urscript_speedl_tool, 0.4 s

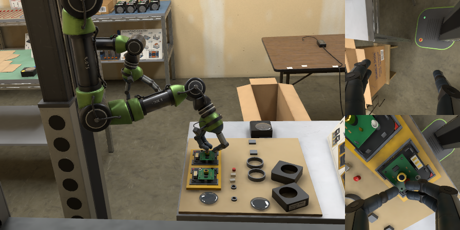R 90 790 1265, 0 100 1, -76 -1 65, 12, tips 0 -15 130, 12 13 127, -12 14 131. L -173 732 1647, 34 94 -4, -93 34 11, 126, tips 0 75 145, 12 -74 147, -12 -74 147. Base. Camera 1762, -3 45 89, 100 6 0

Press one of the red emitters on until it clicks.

speedl(in_tool([0.000, 0.002, -0.011, 0.00, 0.00, 0.00]), a=5) # right
rq_move(228) # right
set_thumb([0.000, 0.000, 0.000]) # right
set_index([0.000, 0.001, 0.004]) # right
set_middle([0.000, 0.000, 0.000]) # right
speedl(in_tool([0.000, 0.000, 0.000, 0.00, 0.00, 0.00]), a=5) # left
rq_move(0) # left
set_thumb([0.000, 0.000, 0.000]) # left
set_index([0.000, 0.000, 0.000]) # left
set_middle([0.000, 0.000, 0.000]) # left
set_base([0.000, 0.000, 0.000])
